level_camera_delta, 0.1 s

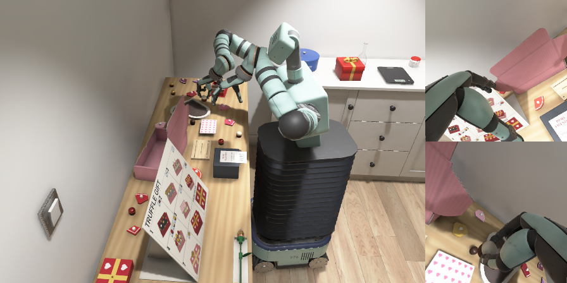R -39 872 1490, 0 100 -1, -95 1 31, 12, tips 13 21 105, 13 55 105, 5 37 56. L 57 700 1160, 0 100 0, 100 0 8, 81, tips 13 10 103, 18 -89 104, 3 -90 105. Base. Camera 1874, 0 61 79, 100 0 0

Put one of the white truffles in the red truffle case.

R501499498500500500488t500505499i501495499m500500501 L501500498500500500500 B492459450
